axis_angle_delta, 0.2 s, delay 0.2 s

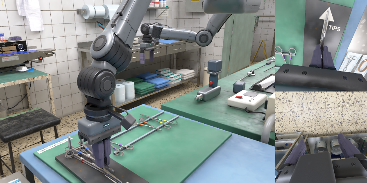R 551 -92 972, 0 0 -100, 0 -100 0, 94. L 19 832 920, 0 0 -100, 12 99 0, 8. Base. Camera -383 1188 1278, 59 -74 -31, -78 -62 -1

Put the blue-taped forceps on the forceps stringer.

right position: 0.0 0.0 0.0
left position: 0.0 -0.1 -1.4; rotation: 0.00 0.00 -1.00 0.5; gripper: 2.0
base: 0.0 0.0 0.0
